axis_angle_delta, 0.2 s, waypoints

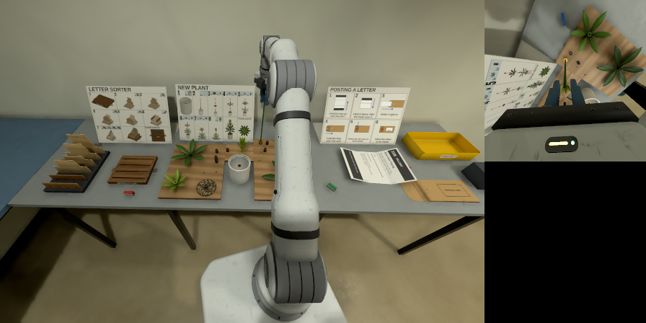R 722 -173 266, 1 0 -100, -93 -37 -1, 20. Base. Camera -1 129 739, 63 -17 -75, -26 -97 0

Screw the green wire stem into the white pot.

position: 0.0 0.0 -2.3
base: 0.1 0.0 0.0
